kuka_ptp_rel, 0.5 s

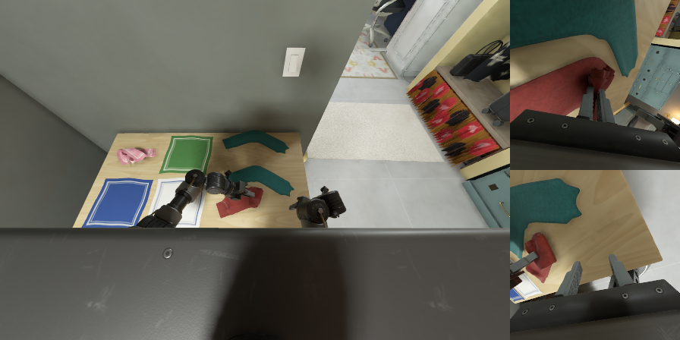R joints -12 -9 -6 113 72 -99 -46, 310 -187 862, 13 32 -94, -34 -87 -35, 50. L joints 13 9 -25 71 -65 -28 85, 398 20 816, 1 -70 -71, 1 -71 70, 8. Torso joints 935. Base. Head 0 62. Camera 115 0 1612, 47 0 -88, 0 -100 0

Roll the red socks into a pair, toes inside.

L: PTP_REL {A1 1.68, A2 -0.19, A3 -4.07, A4 7.15, A5 -3.21, A6 -16.82, A7 10.84}
L: GRIP(30.4)
